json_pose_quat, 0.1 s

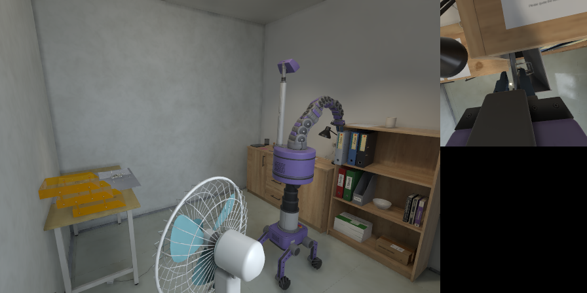R 727 39 337, 38 0 -93, 0 -100 0, 27. Base. Camera -1461 -1199 671, 51 83 -22, 85 -52 0
{"arm": {"position": [0.727, 0.039, 0.337], "rotation": [0.002, 0.981, 0.001, 0.192], "gripper": 0.027}, "base": [0.000, 0.000, 0.000]}

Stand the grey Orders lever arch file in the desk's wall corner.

{"arm": {"position": [0.738, 0.038, 0.313], "rotation": [0.001, 0.981, 0.001, 0.193]}}
